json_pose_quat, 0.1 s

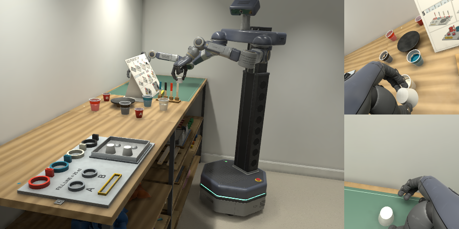R 561 -662 70, 39 25 -88, 55 -83 1, 59, tips 15 10 124, 24 84 125, 6 84 125, -10 40 66, -22 39 60. L 586 50 185, 0 0 -100, -95 32 0, 27, tips 15 -23 124, 24 -65 126, 6 -65 125, -10 -42 56, -22 -42 51. Base. Camera 1647 1658 538, -51 -81 -29, -85 53 4
{"right": {"position": [0.561, -0.662, 0.070], "rotation": [0.066, -0.929, -0.280, -0.231], "gripper": 0.059, "thumb": [0.015, 0.010, 0.124], "index": [0.024, 0.084, 0.125], "middle": [0.006, 0.084, 0.125], "ring": [-0.010, 0.040, 0.066], "little": [-0.022, 0.039, 0.060]}, "left": {"position": [0.586, 0.050, 0.185], "rotation": [0.000, 0.582, -0.813, -0.002], "gripper": 0.027, "thumb": [0.015, -0.023, 0.124], "index": [0.024, -0.065, 0.126], "middle": [0.006, -0.065, 0.125], "ring": [-0.010, -0.042, 0.056], "little": [-0.022, -0.042, 0.051]}, "base": [0.000, 0.000, 0.000]}

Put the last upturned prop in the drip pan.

{"right": {"position": [0.570, -0.654, 0.052], "rotation": [0.069, -0.929, -0.281, -0.230], "gripper": 0.048, "thumb": [0.015, 0.016, 0.124], "index": [0.024, 0.079, 0.125], "middle": [0.006, 0.079, 0.125], "little": [-0.021, 0.039, 0.060]}, "left": {"rotation": [0.000, 0.581, -0.814, -0.002], "gripper": 0.012, "thumb": [0.016, -0.036, 0.122], "index": [0.023, -0.057, 0.124], "middle": [0.006, -0.060, 0.124], "little": [-0.021, -0.042, 0.051]}}
